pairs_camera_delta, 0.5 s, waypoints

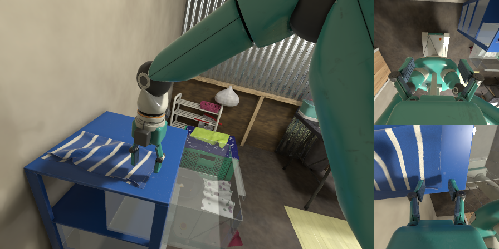R -112 106 455, -19 86 47, 95 28 -13, 54. L -162 62 -84, -19 86 47, 13 -45 88, 96. Camera 1257, 19 -86 -47

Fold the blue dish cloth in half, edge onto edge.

R: position x=+0 y=+0 z=+0 rotation rx=+7.2 ry=-32.8 rz=-17.8 grip=-26 | L: position x=+0 y=+0 z=+0
